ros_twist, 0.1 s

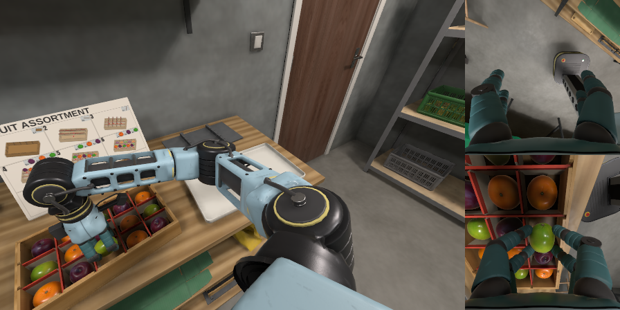R 487 -148 86, 0 0 -100, -93 38 0, 27, tips 19 -22 131, 19 22 131, -19 21 131, -19 -21 131. L 321 385 296, 0 0 -100, 0 -100 0, 112, tips 19 66 131, 19 -66 131, -19 -66 131, -19 66 131. Base. Head -62 38. Camera 93 -76 558, 37 -70 -61, -89 -46 0

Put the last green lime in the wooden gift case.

right_twist: {linear: {x: 0.003, y: -0.002, z: -0.016}, angular: {x: 0.00, y: 0.00, z: 0.00}}
right_gripper: {position: 0.013}
right_thumb: {thumb_x: -0.001, thumb_y: -0.021, thumb_z: 0.002}
right_index: {index_x: 0.000, index_y: 0.049, index_z: 0.010}
right_middle: {middle_x: 0.000, middle_y: 0.040, middle_z: 0.000}
right_ring: {ring_x: 0.000, ring_y: -0.041, ring_z: 0.011}
left_twist: {linear: {x: 0.000, y: 0.000, z: 0.000}, angular: {x: 0.00, y: 0.00, z: 0.00}}
left_gripper: {position: 0.112}
left_thumb: {thumb_x: 0.000, thumb_y: 0.000, thumb_z: 0.000}
left_index: {index_x: 0.000, index_y: 0.000, index_z: 0.000}
left_middle: {middle_x: 0.000, middle_y: 0.000, middle_z: 0.000}
left_ring: {ring_x: 0.000, ring_y: 0.000, ring_z: 0.000}
cmd_vel: {linear: {x: 0.000, y: 0.000}, angular: {z: 0.00}}
head: {pan: 0.00, tilt: 0.00}
